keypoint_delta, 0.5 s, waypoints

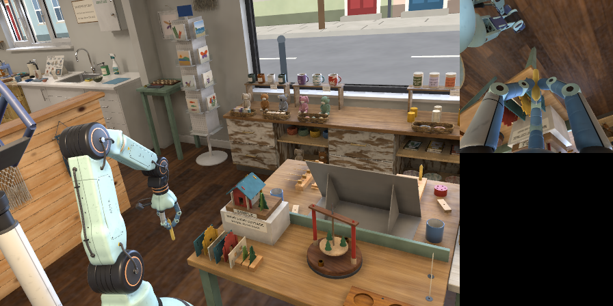R -351 819 1192, 0 100 0, 15 0 99, 7, tips 0 -12 145, 10 5 145, -10 5 145. Base. Camera 987, -6 42 91, 99 14 0

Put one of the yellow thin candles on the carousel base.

R527477492501500506501500493t500515491i480491487m517488487 B501500500
